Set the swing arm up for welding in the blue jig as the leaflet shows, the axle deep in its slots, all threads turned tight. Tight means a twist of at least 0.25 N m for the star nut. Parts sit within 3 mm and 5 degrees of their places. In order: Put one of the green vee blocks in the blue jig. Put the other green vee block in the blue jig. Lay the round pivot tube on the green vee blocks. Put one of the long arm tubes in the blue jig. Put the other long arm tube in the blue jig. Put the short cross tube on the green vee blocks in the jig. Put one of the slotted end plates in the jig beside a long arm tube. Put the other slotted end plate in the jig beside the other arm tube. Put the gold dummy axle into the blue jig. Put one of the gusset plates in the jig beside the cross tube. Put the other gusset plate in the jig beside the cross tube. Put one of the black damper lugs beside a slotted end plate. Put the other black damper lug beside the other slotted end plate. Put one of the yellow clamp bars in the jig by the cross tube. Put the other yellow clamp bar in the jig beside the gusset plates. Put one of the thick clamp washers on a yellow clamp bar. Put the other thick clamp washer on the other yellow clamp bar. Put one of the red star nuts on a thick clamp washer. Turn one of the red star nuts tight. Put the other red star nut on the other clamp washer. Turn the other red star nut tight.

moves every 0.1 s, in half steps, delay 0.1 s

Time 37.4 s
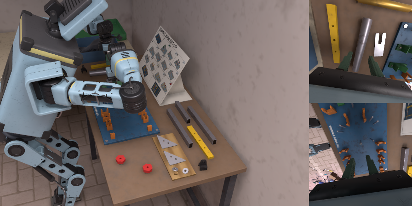C536 R465720563501600500595500533033e476676487 L435736674501600500522500402048e375689722

R561488383e435504381
R561488383e430504396
R560486385e427506405 L500500500
R559488387e429506420
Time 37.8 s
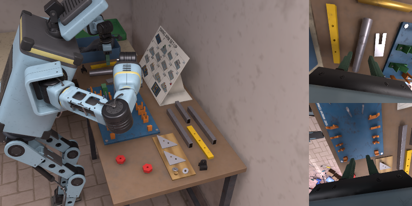C536 R476718541500600500595500533033e461677464 L435737674501600500522500402048e375689722

R556488390e436506437
R550490403498498499500e444502451
R537492430
R522496459
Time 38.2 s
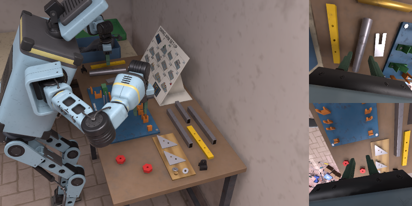C536 R487715518500600500594500533033e449677453 L435736674501600500522500402048e375689722

R509498484
hold
hold
hold
